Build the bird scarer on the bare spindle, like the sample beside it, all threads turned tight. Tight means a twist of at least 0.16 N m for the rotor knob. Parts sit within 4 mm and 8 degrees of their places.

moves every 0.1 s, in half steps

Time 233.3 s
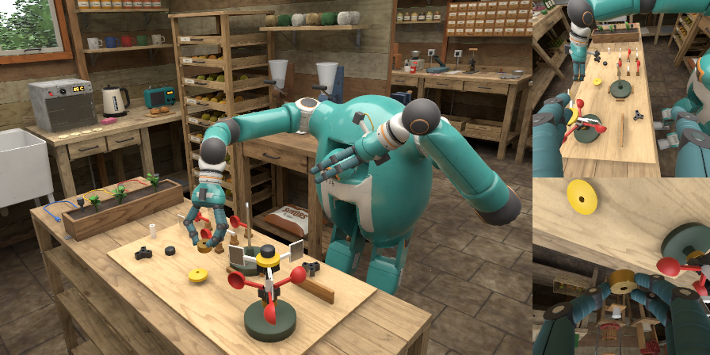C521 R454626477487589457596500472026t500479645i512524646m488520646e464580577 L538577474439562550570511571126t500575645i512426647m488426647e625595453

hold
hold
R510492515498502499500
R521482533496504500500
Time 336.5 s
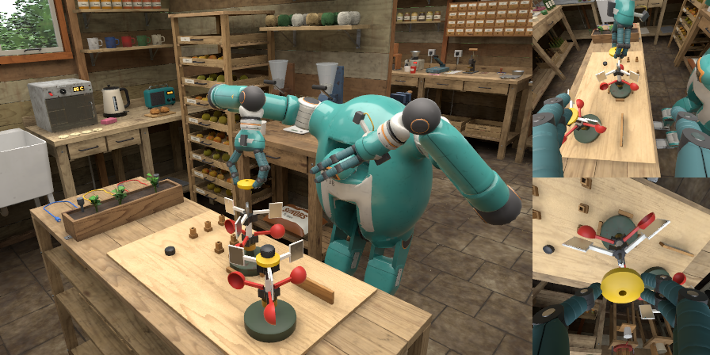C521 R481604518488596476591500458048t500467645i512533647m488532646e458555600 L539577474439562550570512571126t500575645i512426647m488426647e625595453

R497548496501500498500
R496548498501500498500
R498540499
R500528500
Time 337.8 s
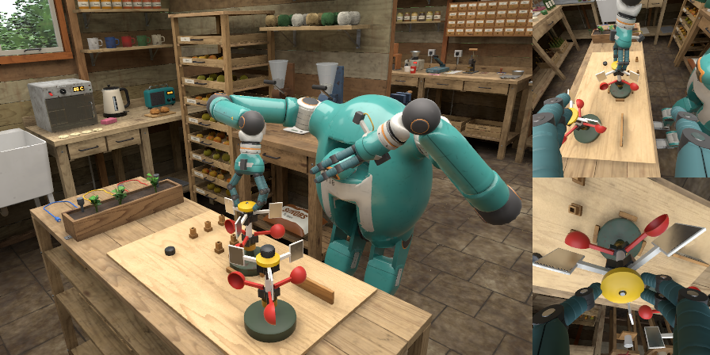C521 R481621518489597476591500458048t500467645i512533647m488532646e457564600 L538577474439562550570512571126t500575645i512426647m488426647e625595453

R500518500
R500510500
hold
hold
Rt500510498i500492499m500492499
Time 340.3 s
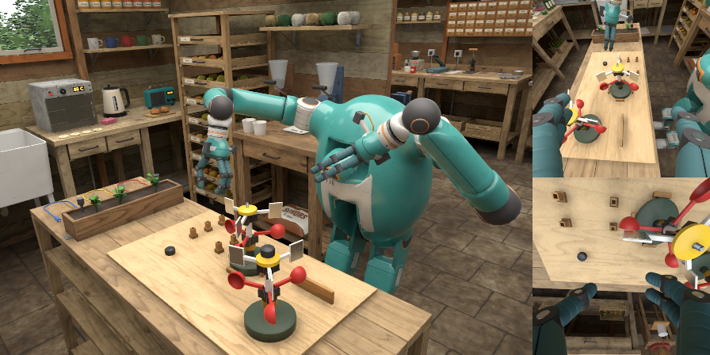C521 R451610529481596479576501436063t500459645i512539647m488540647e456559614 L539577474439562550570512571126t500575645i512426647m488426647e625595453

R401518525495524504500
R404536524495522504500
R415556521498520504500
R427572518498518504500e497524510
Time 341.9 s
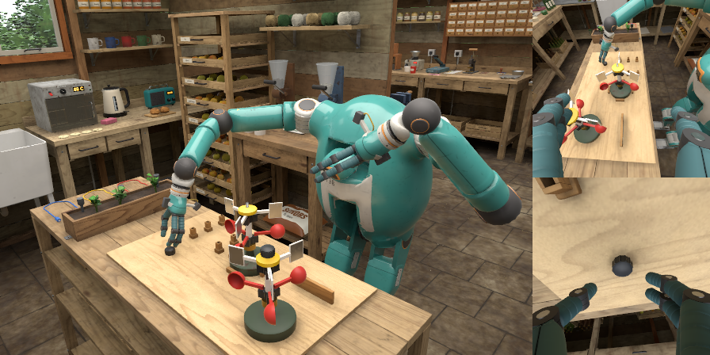C521 R414657538470593481554500416063t500459645i512539647m488540647e454581617 L539577474439562550570512571126t500575645i512426647m488426647e625595453

R504536500t500505500i500495500m500495500
R504542500t500505500
R503538499t500505500i500495500m500495500
R503522499t500503500i500498500m500498500
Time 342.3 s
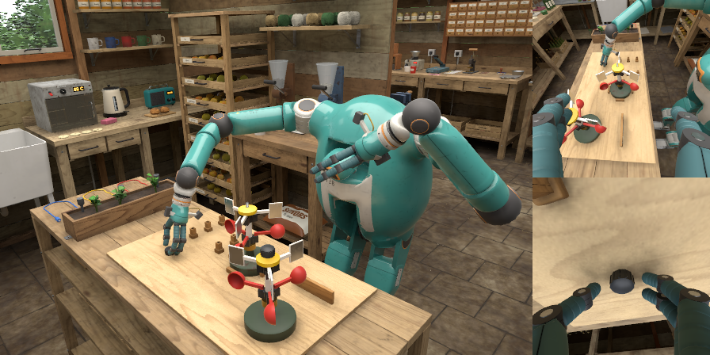C521 R415666538470593481554500416052t500465645i512534647m488534647e454584615 L538577474439562550570512571126t500575645i512426647m488426647e625595453

Rt500507499i500494499m500494499
R500500500t500502500i500498500m500498500
Rt500506499i500494499m500495499
Rt500503500i500497500m500497500
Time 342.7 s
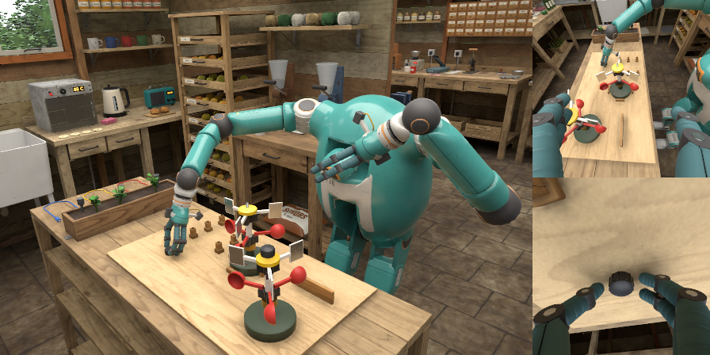C521 R415666538470593481554500416043t500470645i512530646m488530646e454585615 L538577474439562550570512571126t500575645i512426647m488426647e625595453

R499500502500502500500t500511500i500489500m500489500
Rt500511501i500489501m500489501
Rt500511500i500489500m500489500
Rt500504500i500496500m500496500
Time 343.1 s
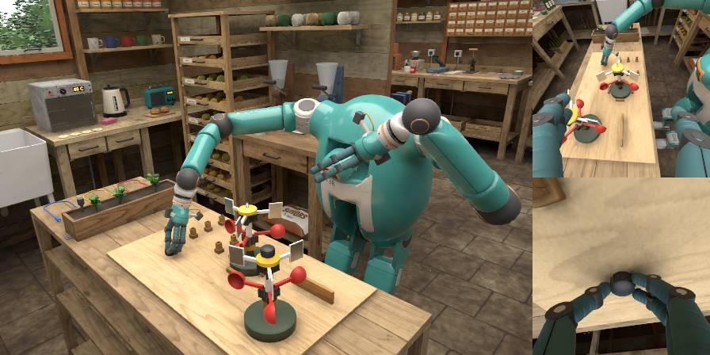C521 R415666538470593481553500415025t500479646i512521647m488521647e454585615 L538577474439562550570512571126t500575645i512426647m488426647e625595453

Rt500505497i500497498m500497498
Rt500510495i500493497m500493497
Rt500514494i500490496m500490496
hold
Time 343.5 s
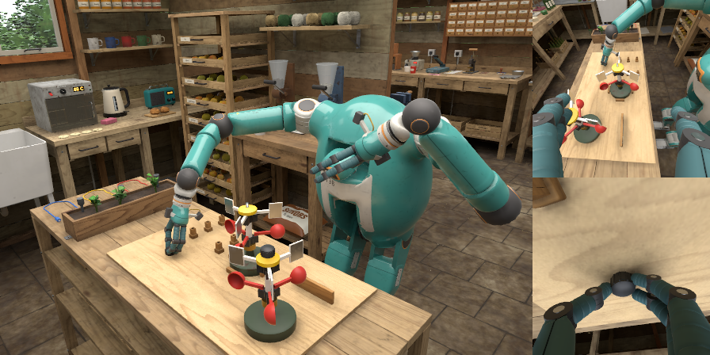C521 R415666538470593481553500416023t500480644i512520646m488521646e454585615 L538577474439562550570512571126t500575645i512426647m488426647e625595453

Rt500513496i500489497m500489497
hold
hold
R500482500t500513495
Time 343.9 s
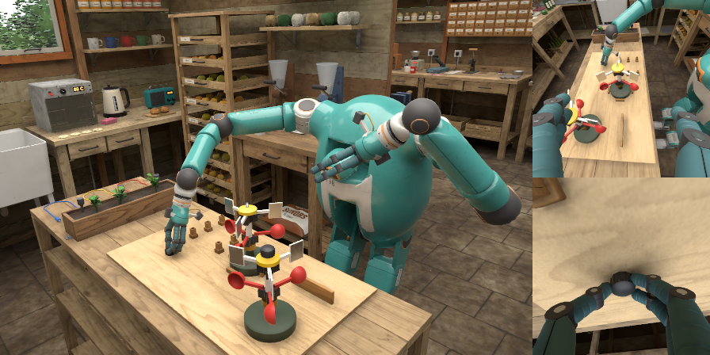C521 R415666538470593481553500416023t500480645i512520646m488521646e454585615 L538577474439562550570512571126t500575645i512426647m488426647e625595453

R502460496500498500500
R511436488503490499500
R523426474505478498500
R538430454509462496500
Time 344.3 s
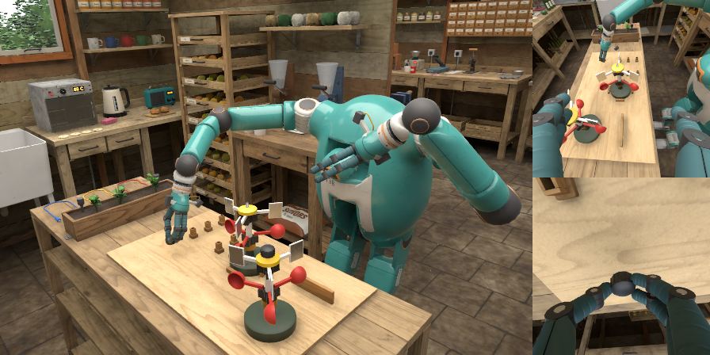C521 R419652534473594480563502422023t500481645i512520647m488521646e454579616 L538577474439562550570512571126t500575645i512426647m488426647e625595453

R554440440512448495500
R562444438512440495500
R566442442510438494500e503474459
R571440451507436495500
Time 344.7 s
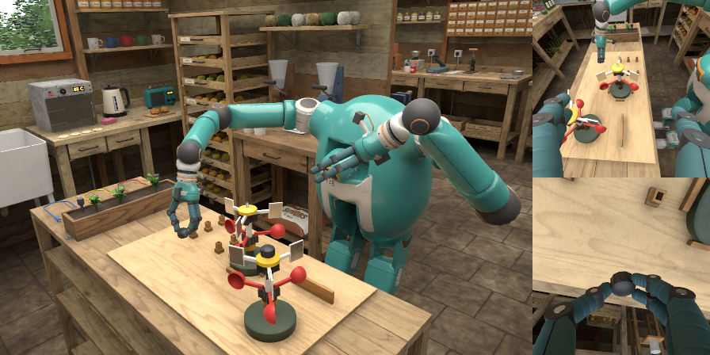C521 R432640521487597479590503457023t500481645i512520647m488521646e454574607 L538577474439562550570511571126t500575645i512426647m488426647e625595453

R575440460505434494500
R578440467503434495500
R582440473500434496500
R584442483497434496500
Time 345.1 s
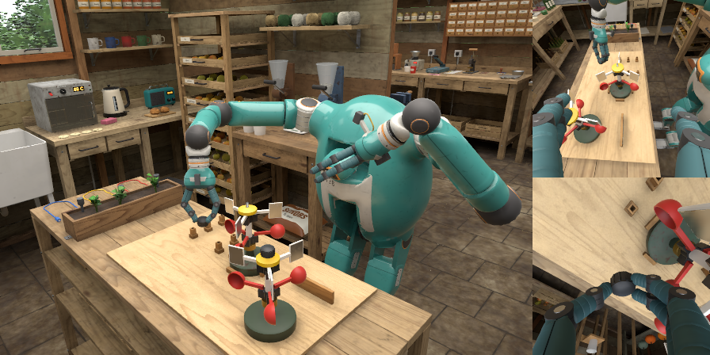C521 R450627515502597477600499505023t500481645i512520647m488521646e455570602 L538577474439562550570512571126t500575645i512426647m488426647e625595453

R584440490494434495500e502480496
R586442500492434494500e501480503
R587444507491436495500
R584446512488440496500
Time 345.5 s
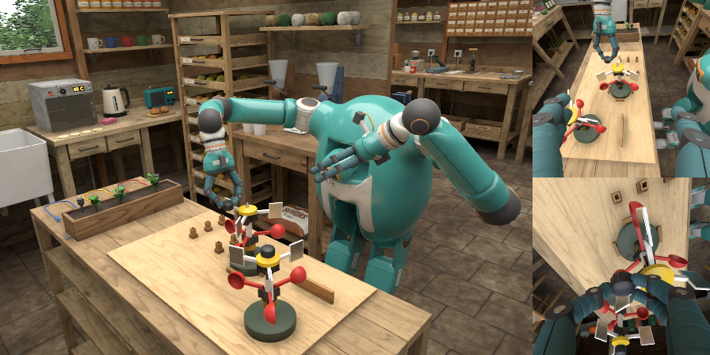C521 R469615515517596476586498551023t500481645i512520647m488521646e455567603 L538577474439562550570512571126t500575645i512426647m488426647e625595453

R578448516488446496500
R561462514490460497500
R542474511492472498500
R520488506496486498500
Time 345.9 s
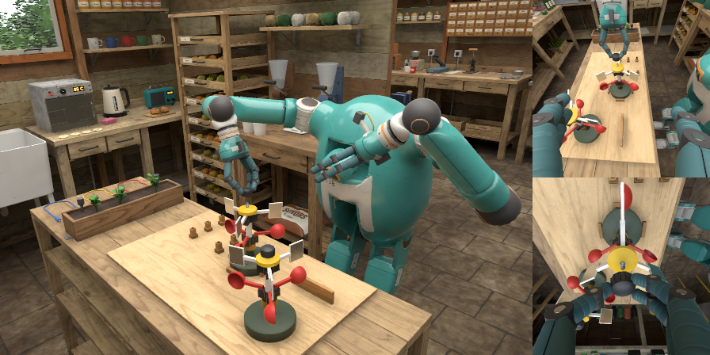C521 R481607518525594475569501573023t500481645i512520647m488521646e455565604 L539577474439562550570512571126t500575645i512426647m488426647e625595453

hold
hold
R500500500
hold
R498508499502500496500
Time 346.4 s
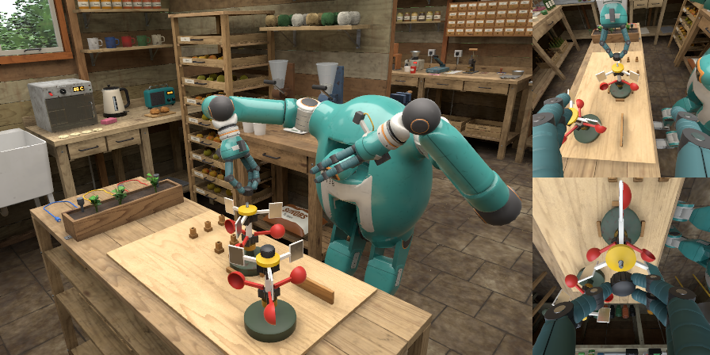C521 R481607518526593476569500573023t500481645i512520647m488521646e455565604 L538577474439562550570512571126t500575645i512426647m488426647e625595453

R496522498505500491500
R495532497506500489500
R495532497505500491500e499512497
R498526499
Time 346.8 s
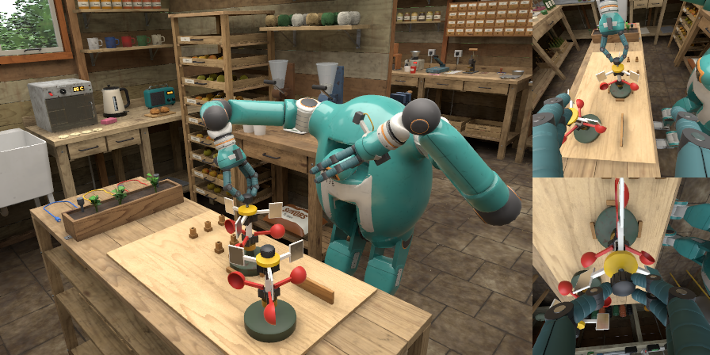C521 R480613517532592479568493573023t500481645i512520647m488521646e455569603 L538577474439562550570511571126t500575645i512426647m488426647e625595453

R499522502
R499516502
hold
hold
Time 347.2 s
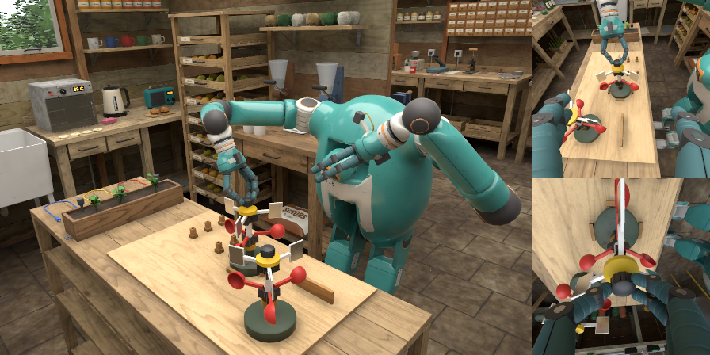C521 R480615518532592479568493573023t500481645i512520647m488521646e455570603 L539577474439562550570512571126t500575645i512426647m488426647e625595453

R501502503501528498500
R503502504501560498500
R503502506501580498500
R505502507499590497500
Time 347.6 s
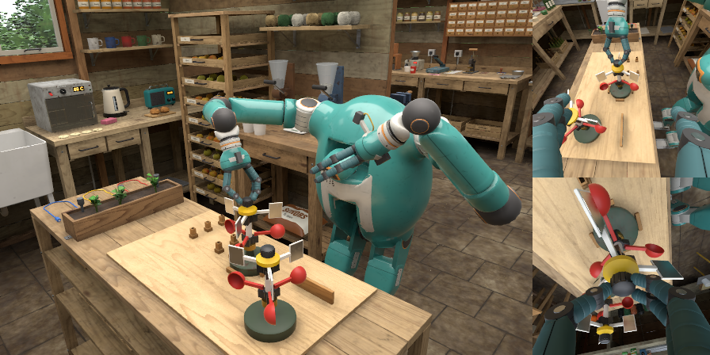C521 R480616518521592467593492536023t500481645i512520647m488521646e455568609 L538577474439562550570512571126t500575645i512426647m488426647e625595453

R506502505499594497500e503470524
R508502506501594498500
R509502505501594498500
R510504503502594496500
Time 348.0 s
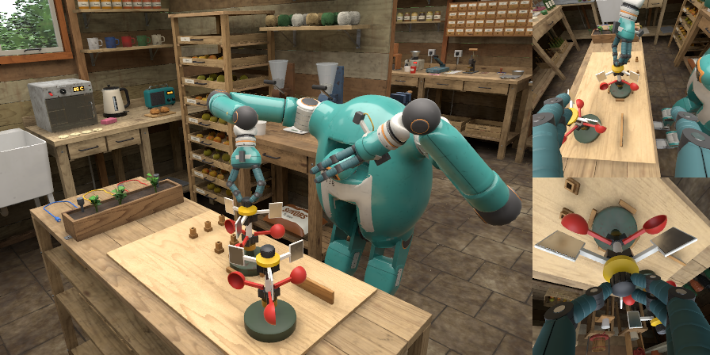C521 R480616519494592461595493468023t500481645i512520646m488521646e455562611 L538577474439562550570511571126t500575645i512426647m488426647e625595453

R512504504502596496500
R512504502502596496500
R512504499502596496500
R512506499502596496500e521486421
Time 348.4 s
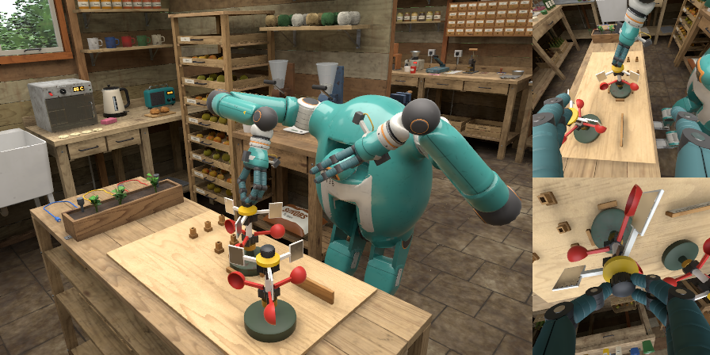C521 R481615519471592474551492415023t500481645i512520646m488521646e457560599 L538577474440562550570511571126t500575645i512426647m488426647e625595453

R512506499503596499500
R512506499504592497500
R510506498502586496500
R510506498501572498500t500511496i500489496m500488496
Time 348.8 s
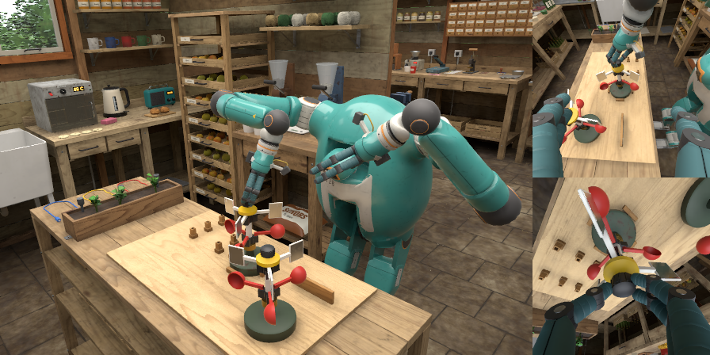C521 R482615518461592496489491401023t500481644i512520647m488522646e463558583 L538577474440562550570511571126t500575645i512426647m488426647e625595453

R509506500503542499500
hold
hold
R507506504501500498500t500508497i500491497m500490497
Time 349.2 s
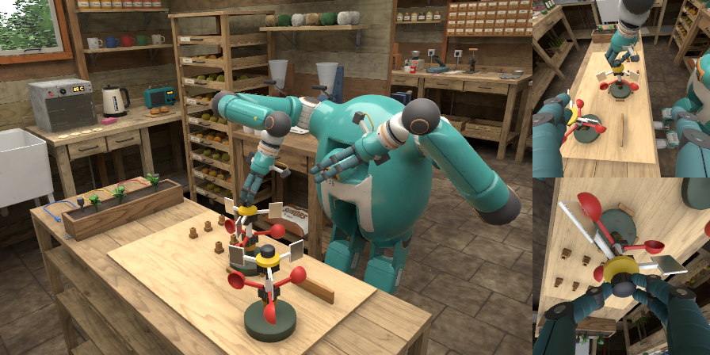C521 R482615518460592501477491403023t500481644i512520647m488522646e464558579 L538577474439562550570511571126t500575645i512426647m488426647e625595453

Rt500503499i500497499m500497499
Rt500499500i500501500m500501500
Rt500497500i500502500m500502500
Rt500496500i500503500m500502500
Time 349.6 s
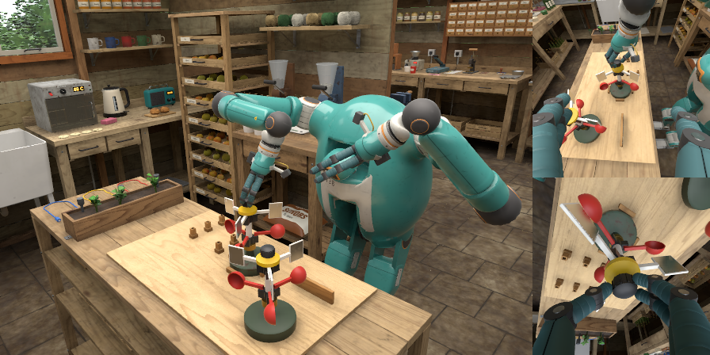C521 R482615518460592501477491403028t500480644i512523647m488526646e464559579 L538577474439562550570511571126t500575645i512426647m488426647e625595453

Rt500495500i500503500m500502500
hold
Rt500498500
R500500500501496498500
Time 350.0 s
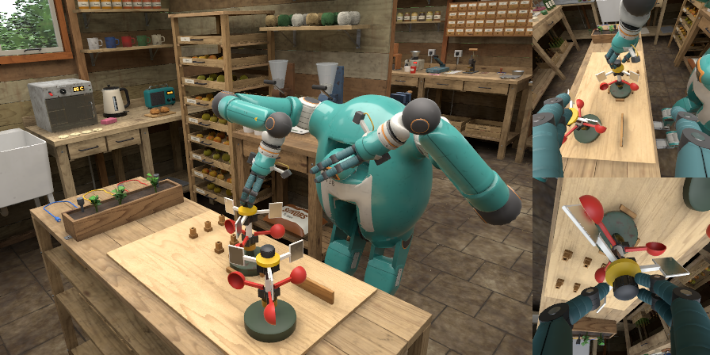C521 R483616519461592502477492403034t500476644i512525647m488528647e464559579 L538577474439562550570512571126t500575645i512426647m488426647e625595453

R498498499502482496500
R498496499502462492500
R495496502502434488500e479498548
R492496503504412484500t500498501i500501500m500498500
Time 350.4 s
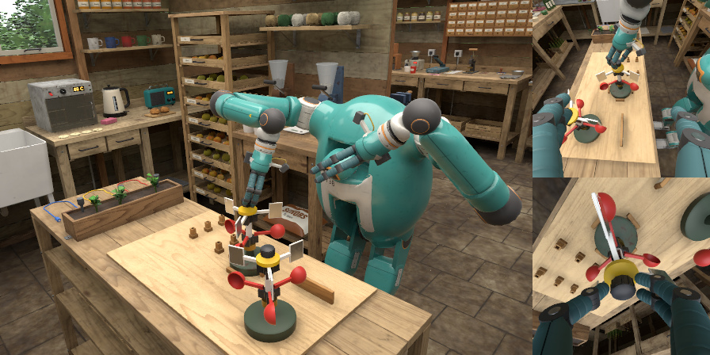C521 R482615518470595491513495401034t500476644i512526647m488528646e462559585 L539577474439562550570512571126t500575645i512426647m488426647e625595453

R492496503507400486500
R493498501510396489500t500497501m500499500
R492500498512394490500
R493500496515392492500
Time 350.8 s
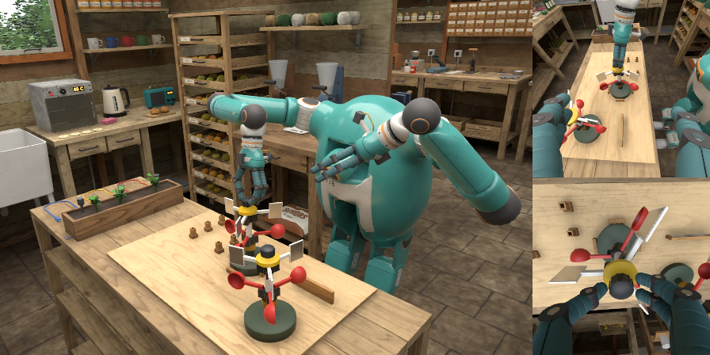C521 R481615518490598484577497437036t500473645i512526647m488526646e458562595 L539577474439562550570512571126t500575645i512426647m488426647e625595453

R496502495515392497500e499508497
R497502496516392499500
R499502497516394504500
R502504496515394506500
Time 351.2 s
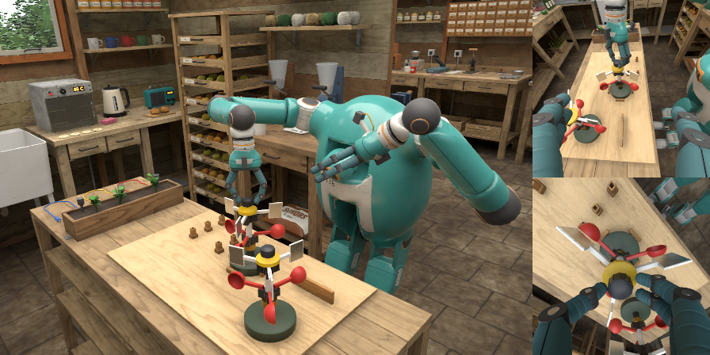C521 R481616518501600493599500510036t500473645i512526647m488526646e458564593 L538577474439562550570512571126t500575645i512426647m488426647e625595453

R502502496511394508500
R499500497510394507500e508500477
R501500498503392506500
R501500498500394504500
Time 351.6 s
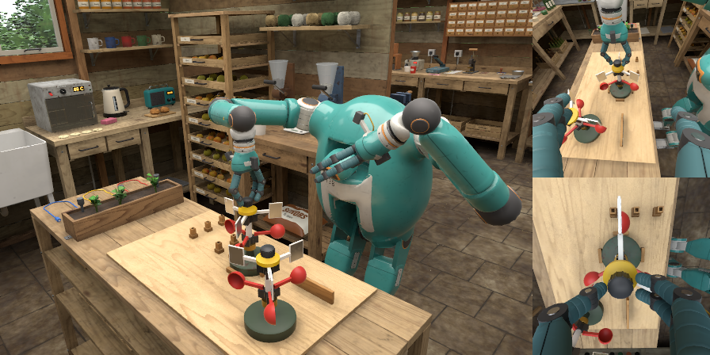C521 R481616517500600500563500578036t500473645i512526647m488526646e459565588 L539577474439562550570512571126t500575645i512426647m488426647e625595453

R502502501499396502500e501506498
R500502500499400502500
R500500500499422502500
R500502500499448502500
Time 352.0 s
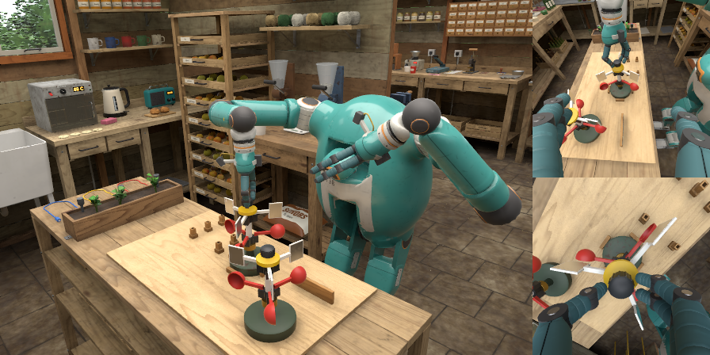C521 R481616517500600500503500600036t500473645i512526647m488526646e459566588 L538577474439562550570511571126t500575645i512426647m488426647e625595453

R501500498499474502500
hold
R500500500500498500500
hold
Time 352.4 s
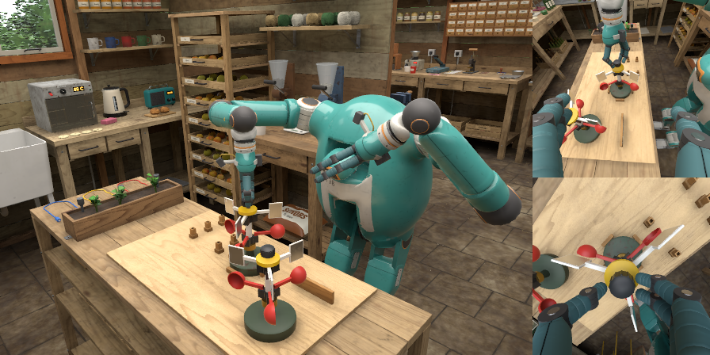C521 R482616517500600500495500600036t500473645i512526647m488526646e459567588 L538577474439562550570512571126t500575645i512426647m488426647e625595453

hold
Rt500504500i500495500m500496500
Rt500512500i500487500m500488500
hold
Rt500501500i500498500m500499500
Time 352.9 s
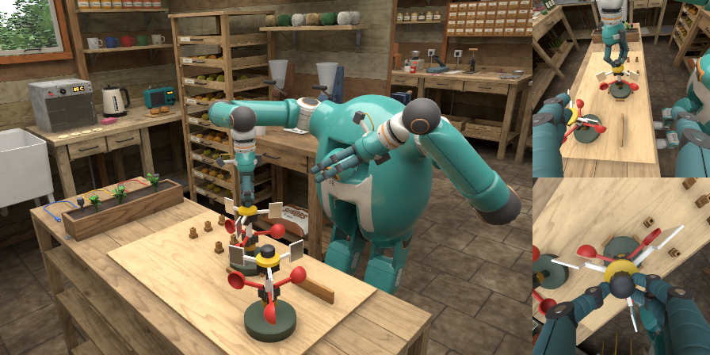C521 R481616517500600500496500600024t500479646i512521648m488518647e459567588 L538577474439562550570512571126t500575645i512426647m488426647e625595453

Rt500504497i500496497m500500498
Rt500509496i500492496m500497498
R500500500500506500500t500507497i500494497m500497498
R500500500501536498500t500508498i500492498m500496499
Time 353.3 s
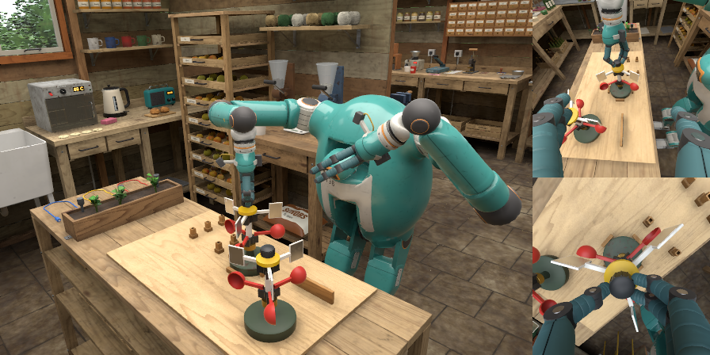C521 R481616517500600500500500600024t500479645i512521647m488518645e459567588 L538577474439562550570511571126t500575645i512426647m488426647e625595453

R500500500501568498500e500490500
R498500499501594498500
R497498501501608498500
R497498501501614498500
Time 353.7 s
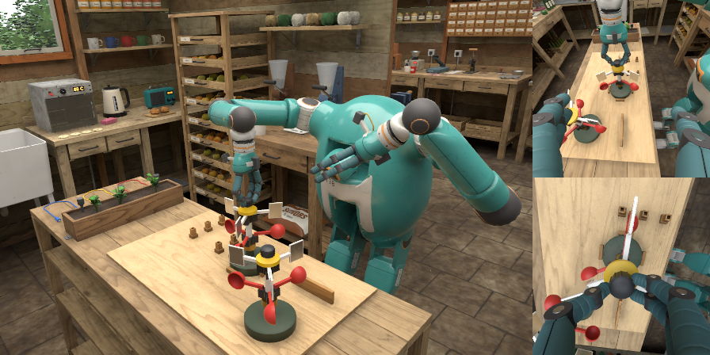C521 R481616517500600500565500576024t500479645i512521647m488518645e459565588 L538577474439562550570512571126t500575645i512426647m488426647e625595453

R497500501501616498500t500509497e501488503
R498500504501614498500t500510496i500491497m500496499
R498500504501614498500t500511496m500495499
R500500504502612496500t500512496i500490497
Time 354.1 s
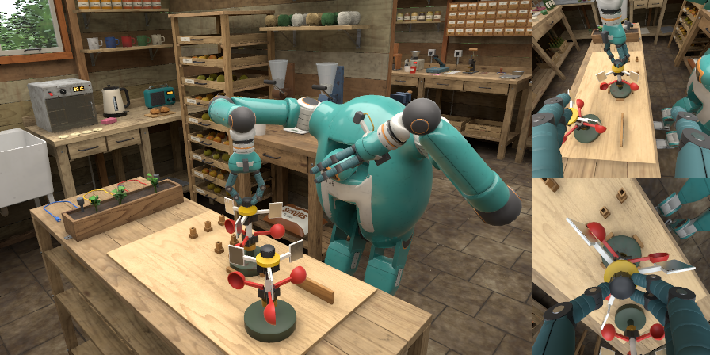C521 R481616517499600500600501502023t500479645i512521647m488518646e459564588 L538577474439562550570512571126t500575645i512426647m488426647e625595453

R500500504502614496500e502488505
R502500505501614498500
R502500505501614498500
R503500506500612496500
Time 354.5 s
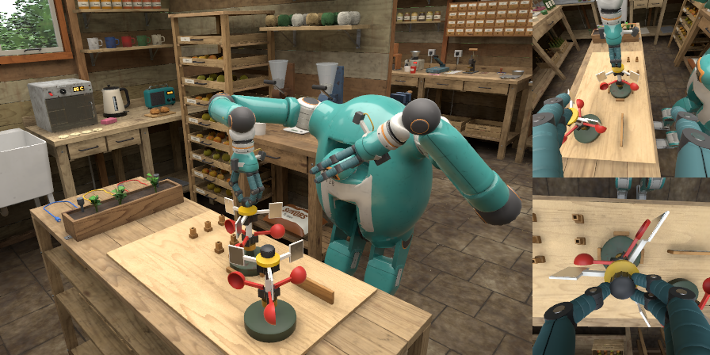C521 R480616517499600500568500427023t500480645i512521647m488518646e460562589 L538577474439562550570511571126t500575645i512426647m488426647e625595453

R503500506500612496500e500486504
R504500505502616496500
R507500504501614498500t500510497i500488496m500493498
R507500504501614498500
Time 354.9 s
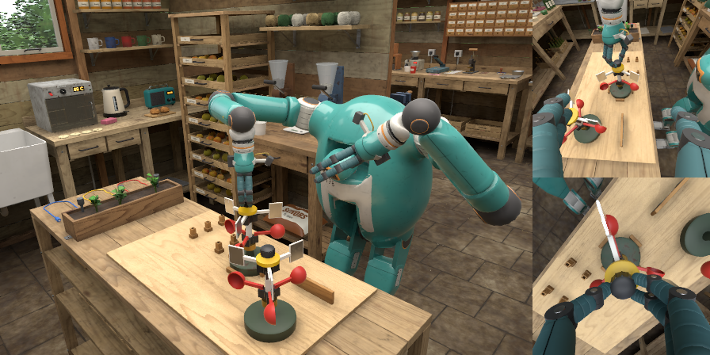C521 R480616518499600500490500400023t500480645i512521647m488519646e460559589 L538577474439562550570512571126t500575645i512426647m488426647e625595453

R505500503500612496500e504486502
R506500501500612496500
R506500501501616498500
R507500499501614498500
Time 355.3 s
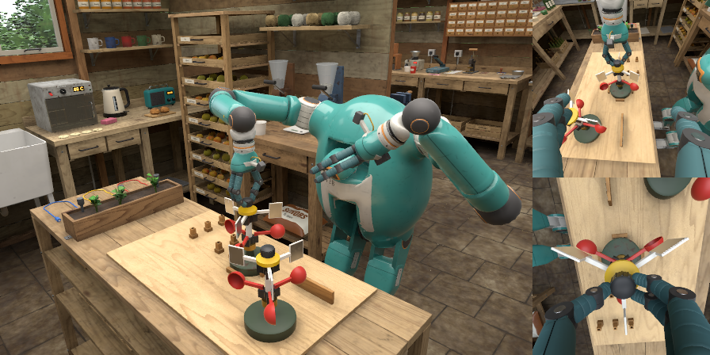C521 R481616518500600500420500440023t500480645i512522647m488518646e460557590 L538577474439562550570512571126t500575645i512426647m488426647e625595453

R505500498499614497500e504482500
R505500498499614497500
R504500497499614497500
R504500497502614496500t500506498i500491497m500496499
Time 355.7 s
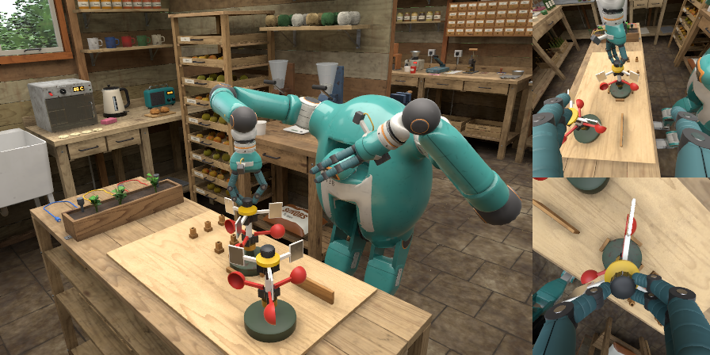C521 R481616518500600500402500520023t500480645i512521647m488518646e461554590 L538577474439562550570511571126t500575645i512426647m488426647e625595453

R504500497502612496500t500507497i500490497m500495498
R502500496499604497500t500506498i500491497m500496499e505484498
R501500498498586499500t500508497i500490497m500495498
R501498498500550500500t500509497i500489497
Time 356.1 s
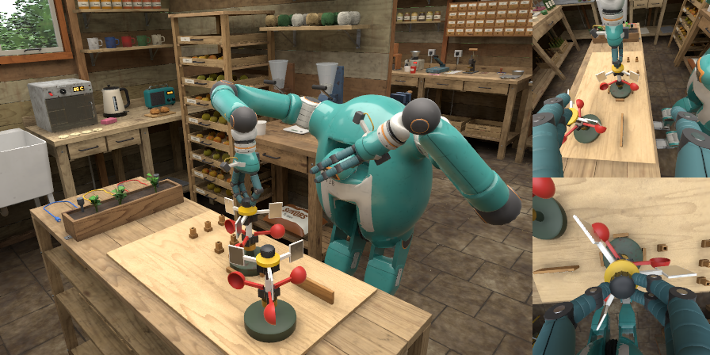C521 R482616518500600500437500578023t500479645i512521647m488518646e462551589 L538577474439562550570512571126t500575645i512426647m488426647e625595453

R501500498501518498500t500507498i500491498m500497499
Ri500491497
Rm500496499
Rt500506498i500493498m500497499
Rt500502500i500498500m500499500
Rt500499500i500501500m500501500
Rt500498500i500502500m500502500
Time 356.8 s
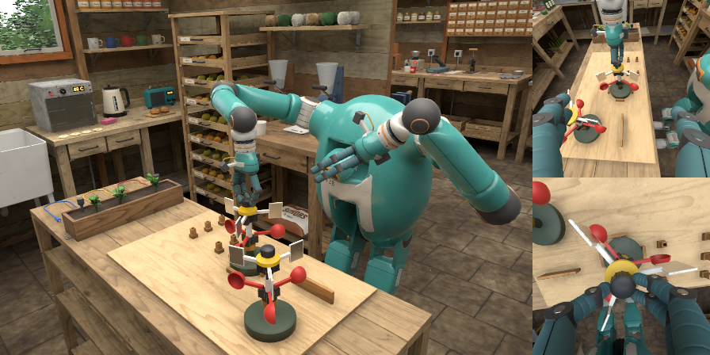C521 R482616518500600500440500580026t500478646i512523647m488519646e462551589 L538577474439562550570512571126t500575645i512426647m488426647e625595453

Rt500497500i500503500m500503500
R500500500t500496500i500504500m500504500
Rt500495500i500504500m500506501
Ri500502500
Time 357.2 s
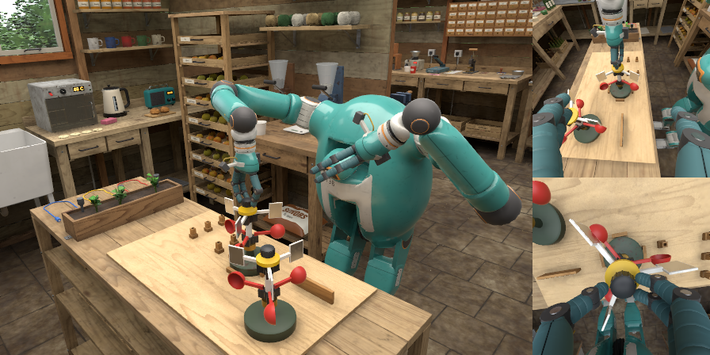C521 R482616518500600500440500580034t500474646i512527647m488524646e462551589 L538577474439562550570512571126t500575645i512426647m488426647e625595453

hold
Ri500500499
R500500500500494500500
R500500500499466502500
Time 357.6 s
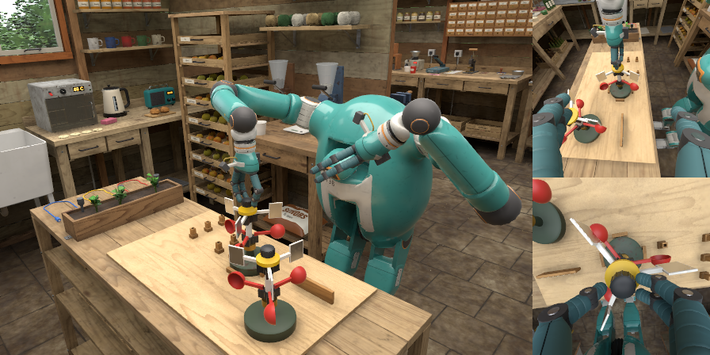C521 R482616518500600500436500577037t500473646i512527646m488526647e462551589 L538577474439562550570512571126t500575645i512426647m488426647e625595453

R497500501499432502500
R497500501499406502500
R499500502501392503500e497510501
R502500501501386503500
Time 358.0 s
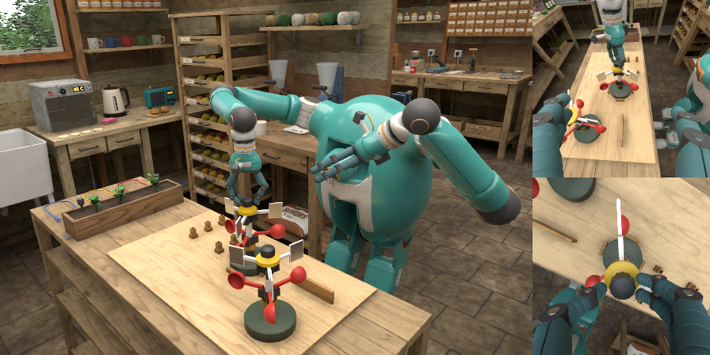C521 R481616518500600500401500517037t500473646i512527646m488526647e461554589 L538577474439562550570512571126t500575645i512426647m488426647e625595453

R502500501499384502500
R499502502499386502500
R499500502499388502500e497506501
R499500502499386502500
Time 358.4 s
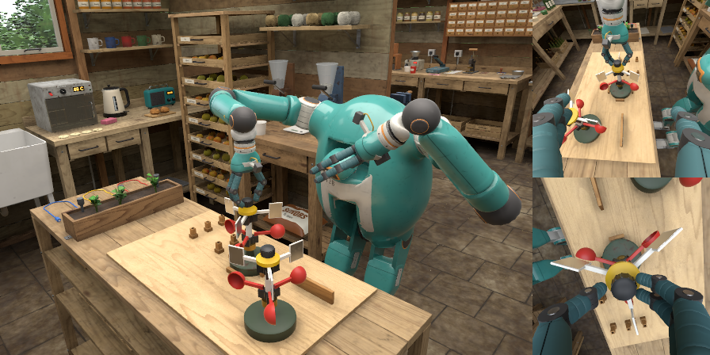C521 R481616518500600500421500438037t500473646i512527646m488526647e461557589 L538577474439562550570511571126t500575645i512426647m488426647e625595453

R499500502498386504500
R497500501498384504500
R498500499501386503500e498508499
R500500500501386503500
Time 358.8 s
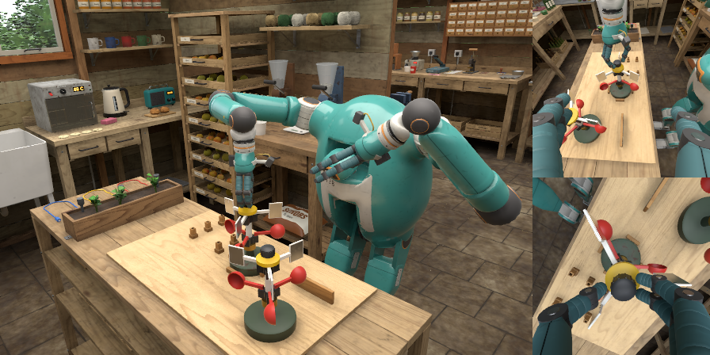C521 R481616518500600500494500400037t500473646i512527646m488526647e460559589 L538577474439562550570512571126t500575645i512426647m488426647e625595453

R500498500499384502500
R498500499499386502500
R498502499499386502500e499508497
R500500500499386502500
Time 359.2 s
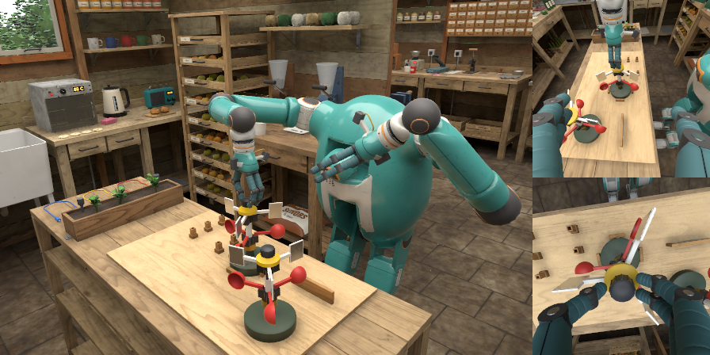C521 R481616518500600500571500430037t500473646i512527646m488526647e459562589 L538577474439562550570512571126t500575645i512426647m488426647e625595453

R498500499498386504500
R499500497498386504500
R501500498501384503500e502504496
R500500500501386503500
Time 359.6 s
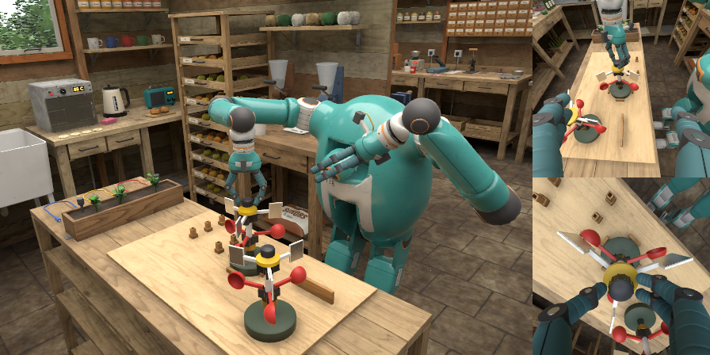C521 R481616518500600500600500506037t500473646i512527646m488526647e459563589 L538577474439562550570512571126t500575645i512426647m488426647e625595453

R500500500499386502500
R501502498499386502500
R501500498499386502500e499504497
R501500498498386504500
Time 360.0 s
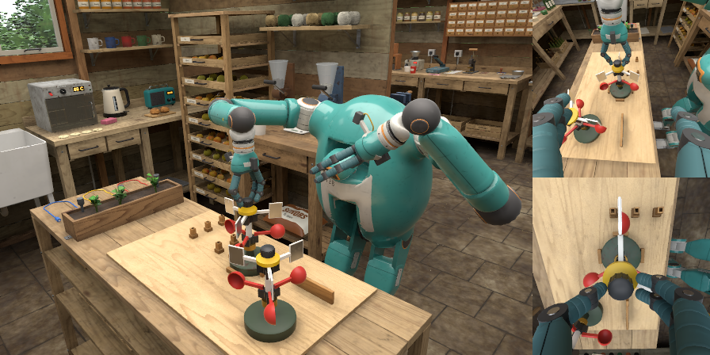C521 R481616518501600500562499578037t500473646i512527646m488526647e459565588 L538577474439562550570511571126t500575645i512426647m488426647e625595453

R500500500498388504500
R502500501499396502500
R502500501499414502500
R501500498499450502500
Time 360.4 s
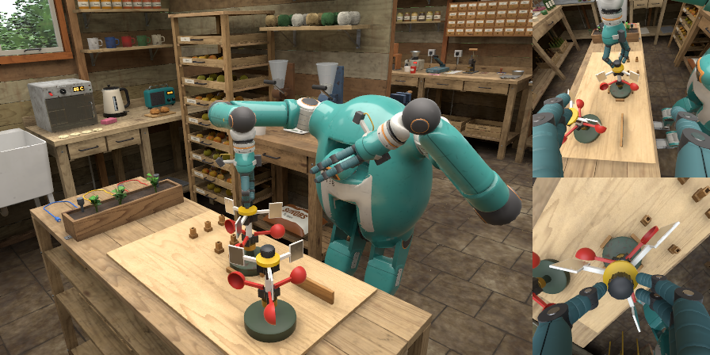C521 R481616518500600500498500600037t500473646i512527646m488526647e459567588 L538577474439562550570512571126t500575645i512426647m488426647e625595453

R500500500500482500500
hold
hold
Rt500504500i500496500m500495500
Rt500512500i500489500m500488500
